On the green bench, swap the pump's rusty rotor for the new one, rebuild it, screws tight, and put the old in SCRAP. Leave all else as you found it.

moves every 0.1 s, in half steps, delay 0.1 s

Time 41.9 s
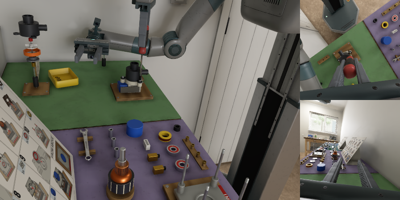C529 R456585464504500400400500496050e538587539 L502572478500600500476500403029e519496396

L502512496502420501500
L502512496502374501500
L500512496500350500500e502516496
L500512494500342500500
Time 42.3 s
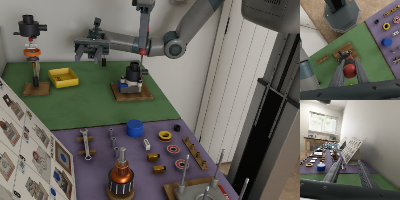C529 R456585464504500400400500496050e538586539 L503573478500600500497500400029e519497395

L502512494500340500500
L505512493500340500500
L505512493500340500500
L507512494500340500500e502518494
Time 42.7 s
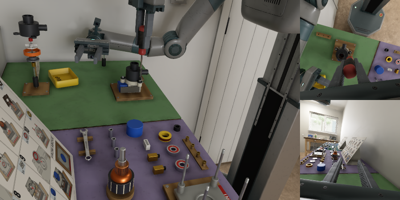C529 R456585464504500400400500496050e538586539 L502573478500600500572500431029e519499395

L506512496500340500500
L508512497500338500500
L508512497500338500500
L507512499500338500500
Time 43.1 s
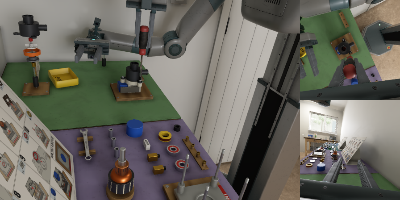C529 R456585464504500400400500496050e538586539 L503573477500600500600500509029e519500394

L507512499501340498500e503524499
L507512499501340498500e502522501
L506512500501340498500
L506512500501338498500
